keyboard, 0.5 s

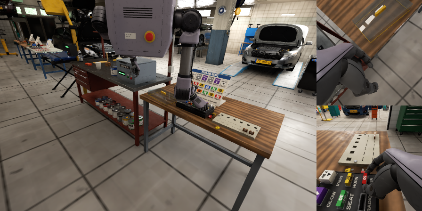R 397 561 1072, 44 82 37, 59 5 -81, 11, tips 14 30 124, 22 67 126, 5 45 62, -12 43 56, -28 41 51. L -235 414 1438, -41 82 -40, -72 -56 -40, 24, tips 15 -20 124, 23 -73 125, 5 -44 74, -11 -40 66, -27 -38 59. Base. Camera 631, 2 46 89, 100 -4 0

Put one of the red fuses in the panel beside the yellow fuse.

R> r21 s1 z3 thumb -2 -13 3 index 1 14 2
